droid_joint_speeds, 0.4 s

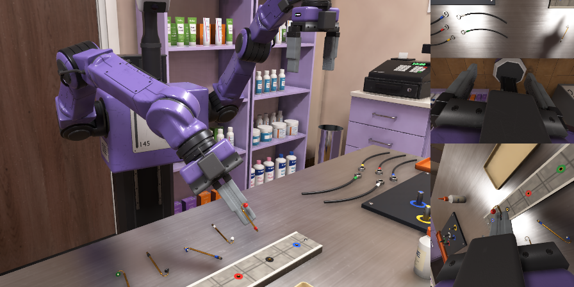R joints 134 2 21 62 11 -40 38, 736 -77 90, 58 36 -73, -17 -82 -54, 1. L joints 144 0 15 27 59 -158 77, 550 208 304, 0 0 -100, 0 -100 0, 94. Torso joints 555. Camera 1178 -373 381, -84 45 -30, 47 88 1

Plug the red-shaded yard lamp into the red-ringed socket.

[-0.18, 0.26, 0.24, -0.07, -0.44, 0.07, -1.25, 1.00, 0.00, 0.00, 0.00, 0.00, 0.00, 0.00, 0.00, 0.00, 0.000]
